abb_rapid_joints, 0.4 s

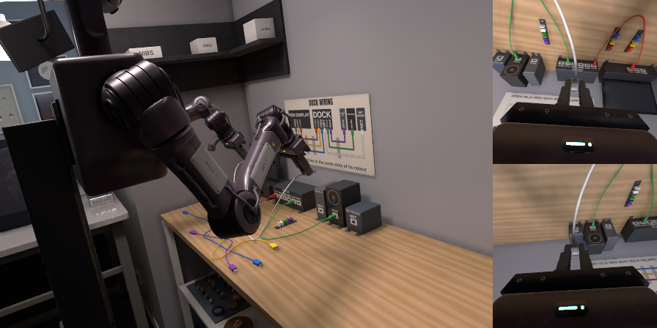R joints 24 3 -29 101 -13 -94 45, 577 -43 276, 50 -2 -86, 4 100 1, 15. L joints 35 54 -24 97 -75 -37 100, 589 335 275, 52 -2 -85, 3 100 0, 15. Torso joints 927. Base. Camera -85 -836 554, 48 85 -22, 84 -52 -15
T_ROB_R: MoveAbsJ [23.9,3.4,-29.3,101.3,-13.4,-94.4,44.9], vmax, fine, tool0;
T_ROB_R: g_MoveTo 14.8;
T_ROB_L: MoveAbsJ [35.5,54.3,-24.5,97.3,-75.2,-36.8,99.8], vmax, fine, tool0;
T_ROB_L: g_MoveTo 14.8;
Set_torso [927.4];
Set_base [0.0,0.0,0.0];

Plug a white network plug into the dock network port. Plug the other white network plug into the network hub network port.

T_ROB_R: MoveAbsJ [23.9,3.5,-29.4,101.3,-13.3,-94.4,45.0], vmax, fine, tool0;
T_ROB_R: g_MoveTo 0.0;
T_ROB_L: MoveAbsJ [35.4,54.4,-24.3,97.4,-75.1,-36.7,99.7], vmax, fine, tool0;
T_ROB_L: g_MoveTo 0.0;
